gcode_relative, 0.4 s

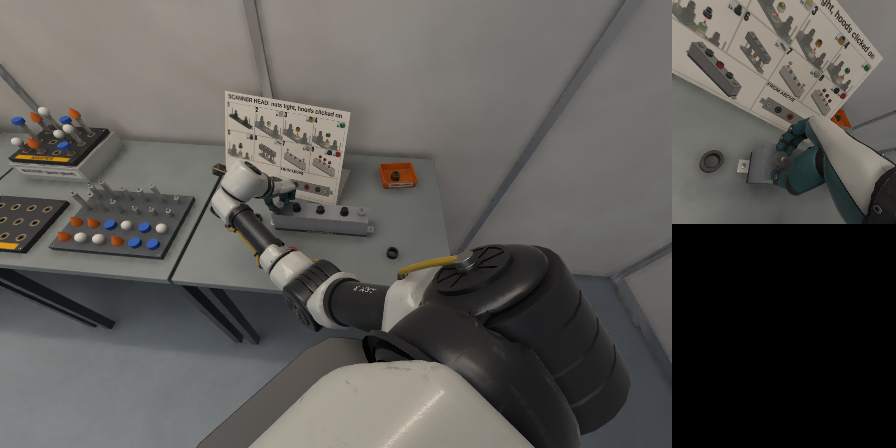R 570 -285 913, -1 0 -100, 37 -93 0, 27, tips 14 25 125, 24 67 125, 6 67 125, -10 43 56, -22 41 51. Base. Head -41 53. Camera 49 -52 1539, 45 -40 -80, -66 -75 0

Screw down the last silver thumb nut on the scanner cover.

G91 G1 X-0.2 Y0.0 Z-0.2 A0.0 B0.1 C43.2 S28.2
M100 (thumb) 1.5 -0.2 0.1
M100 (index) 0.1 1.4 0.0
M100 (ring) 0.3 -2.6 5.6
M100 (little) 0.5 -2.0 6.5
